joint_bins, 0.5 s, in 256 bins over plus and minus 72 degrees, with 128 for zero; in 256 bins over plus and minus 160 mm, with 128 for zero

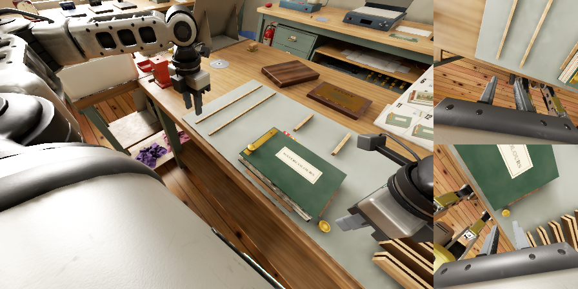R joints 78 39 -77 130 -94 100 26, 312 -112 114, 0 0 -100, 89 -45 0, 30. L joints 86 79 -83 119 91 -93 -144, 360 343 122, 0 0 -100, -7 -100 0, 35. Torso joints 426. Base. Head 38 52. Camera 99 47 432, 49 38 -79, 62 -79 0

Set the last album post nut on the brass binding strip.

128 128 128 128 128 128 128 70 128 128 128 128 128 128 128 81 128 128 128 129 128 128
